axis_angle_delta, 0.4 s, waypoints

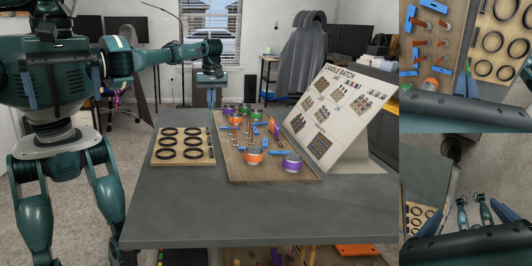R 416 1 276, 0 0 -100, 0 -100 0, 110. L 210 506 127, 1 1 -100, -50 -86 -1, 2. Base. Camera 1030 -64 430, -78 49 -38, 53 85 0

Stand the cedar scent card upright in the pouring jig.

right position: 0.0 0.0 -0.1
left position: -1.2 -0.9 -4.7; rotation: -0.92 0.38 0.04 0.8; gripper: 0.0
base: 0.0 0.0 0.0
